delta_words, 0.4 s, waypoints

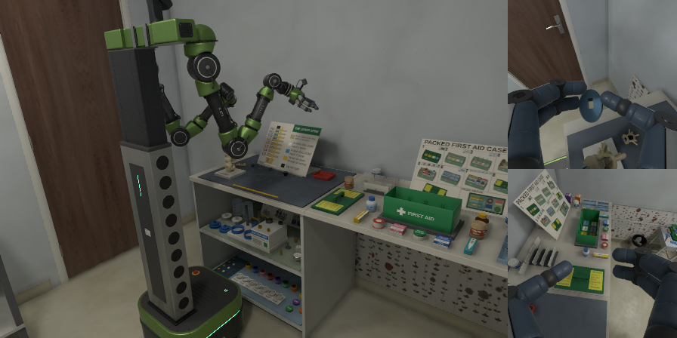R 264 254 1552, 67 53 -52, -53 -15 -84, 46, tips 0 -32 130, 12 31 131, -12 31 131. L -221 290 2068, -52 42 74, 85 22 48, 19, tips 0 18 129, 12 -15 129, -12 -21 131. Base. Camera 1507, -2 32 95, 100 6 0

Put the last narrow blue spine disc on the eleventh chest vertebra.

R right 0t500499500i500500500m500500500 L right 21 down 44 near 66 tipnear 3 ccw 11 tipright 1 close 16t500495498i500502499m500507497
